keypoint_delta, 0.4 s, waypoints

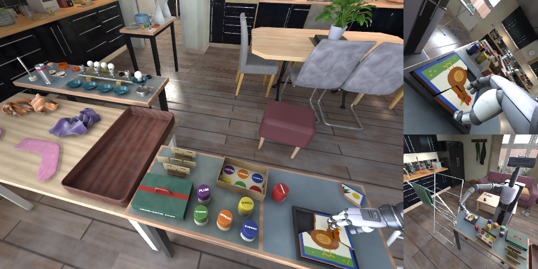R 451 618 186, -8 100 2, -95 -8 29, 49, tips 13 8 104, 20 70 105, 6 70 106, -8 34 55. Base. Camera 1510, 0 71 70, 100 0 0

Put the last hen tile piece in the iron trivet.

R490486502517494497525506495t500500500i500501500m500500500r500500499 B500500500
